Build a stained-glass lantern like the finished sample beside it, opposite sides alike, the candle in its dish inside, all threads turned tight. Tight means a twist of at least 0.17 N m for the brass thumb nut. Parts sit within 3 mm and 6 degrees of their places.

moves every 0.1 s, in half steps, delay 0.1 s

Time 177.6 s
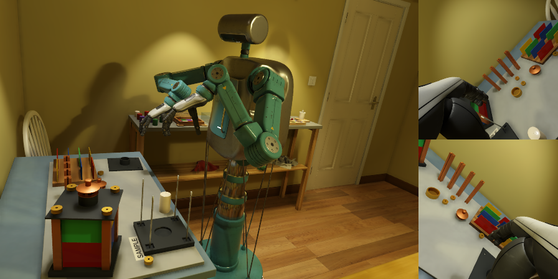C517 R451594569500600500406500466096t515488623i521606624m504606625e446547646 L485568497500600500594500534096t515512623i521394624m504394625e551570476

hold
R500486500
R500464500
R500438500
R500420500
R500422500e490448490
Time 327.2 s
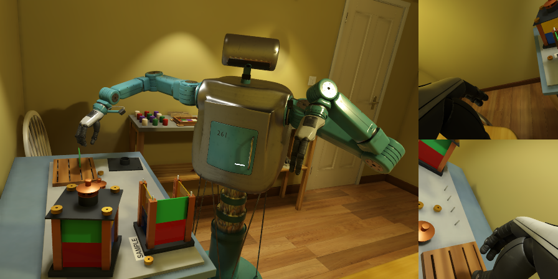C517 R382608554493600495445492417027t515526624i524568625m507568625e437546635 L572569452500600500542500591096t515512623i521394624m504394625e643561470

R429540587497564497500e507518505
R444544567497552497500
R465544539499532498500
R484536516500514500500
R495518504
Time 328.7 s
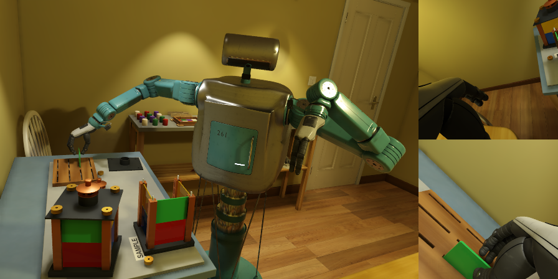C517 R364628573492600496410492457017t516531624i524563625m507561626e436553634 L572569452500600500542500591096t515512623i521394624m504394625e644561470

Rt499504500i500496500m500494499
Ri500496500m500495500
Rt500504500i500496500m500496500
Rt500504500i500495500m500497500
Rt500504500i500495500
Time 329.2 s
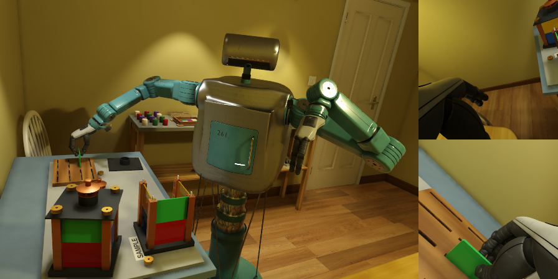C517 R364629573492600496410492457004t515536624i524557625m507553625e436553634 L572569452500600500542500591096t515512623i521394624m504394625e644561470

Rt500499500i500495500m499500500
R500496500t501504499i499499500m499497499
R500476500t501511496i499497498m499494497e508498506
R503456497500498500500t502519493i498495496m499491495
R523442478500490500500i498494497m499491495
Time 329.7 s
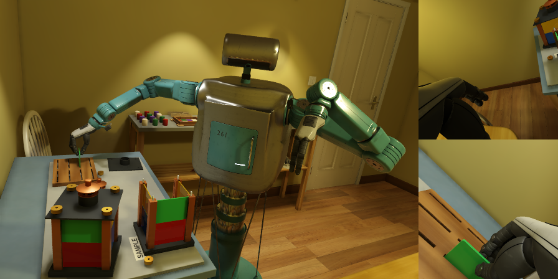C517 R364627573492600496410492457000t515537624i523552625m506552625e436553634 L572569452500600500542500591096t515512623i521394624m504394625e643561470

R546440455500480500500i498493497
R566448435500472500500
R580456424500466500500t501516494e505492503
R586462419500464500500e497498497
R585464417499464498500e491492495
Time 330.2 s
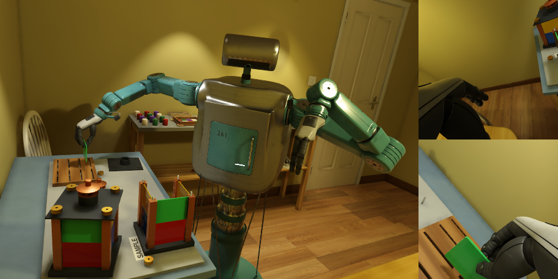C517 R378613561493600495420491440000t515539624i523553625m506551625e439548637 L572569452500600500542500591096t515512623i521394624m504394625e643561470

R585466417499464498500e481490487
R585468417500464497500e475496482
R585466417502464499500e468500474
R586466416500464500500e462500467
R586468416499464498500e456502456
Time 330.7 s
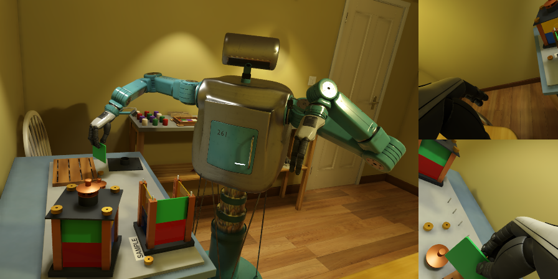C517 R401603539495600494444492417000t515539624i523553625m506551625e434547632 L572569452500600500542500591096t515512623i521394624m504394625e644560471

R585466417499464498500
R585466417500464500500
R586468416500464500500
R586468416499464498500t500516494
R585468417499464498500
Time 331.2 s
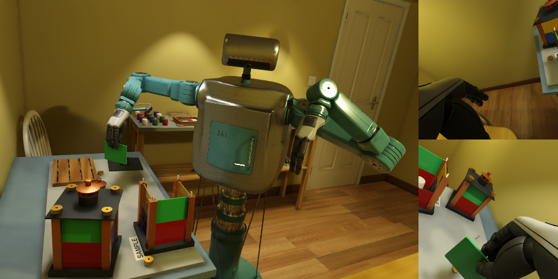C517 R425595516497600492475492404000t515539624i523553625m506551625e420547616 L572569452500600500542500591096t515512623i521394624m504394625e643561470

R585468417499464498500
R585468417500464500500e463488386
R586468416500464500500e475482375
R586468416500464500500e485482375
R586472416499464498500e496486379
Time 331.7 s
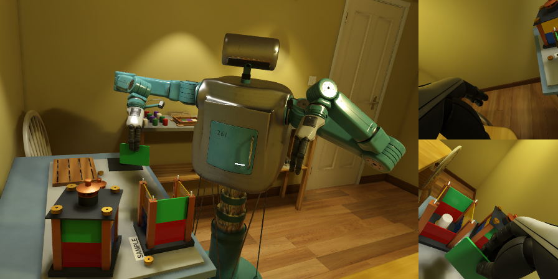C517 R448586494500600492508492401000t515539624i523553625m506551625e410545586 L572569452500600500542500591096t515512623i521394624m504394625e644561470

R585472417499464498500e507482383
R580476421497466500500e516482391
R572484430497470500500
R547502453500480500500
R523518478500490500500
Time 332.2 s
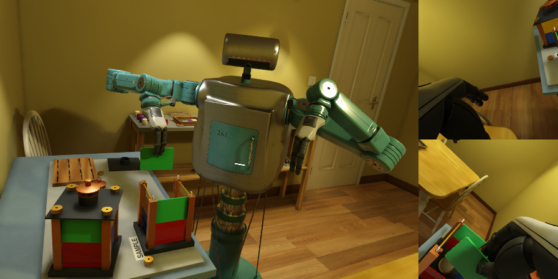C517 R470580473503600493539492408000t515539624i523553625m506551625e413540555 L572569452500600500542500591096t515512623i521394624m504394625e644561470

R508518494t499515494m500491495
hold
hold
hold
R498504501499492498500
